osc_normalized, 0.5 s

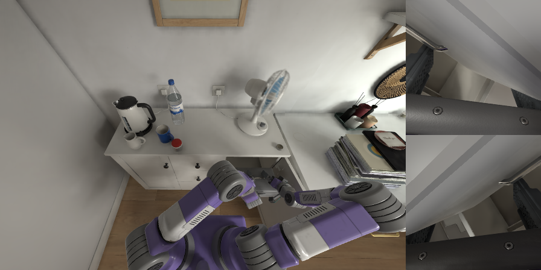R 375 -414 691, 74 4 -67, 30 88 38, 94. L 376 -234 688, 74 -5 -67, -29 88 -38, 94. Camera 46 0 1520, 62 1 -79, 1 -100 0

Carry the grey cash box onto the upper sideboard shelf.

[0.002, -0.001, -0.266, 0.000, 0.000, 0.000, -1.00, 0.003, 0.002, -0.267, 0.000, 0.000, 0.000, -1.00]
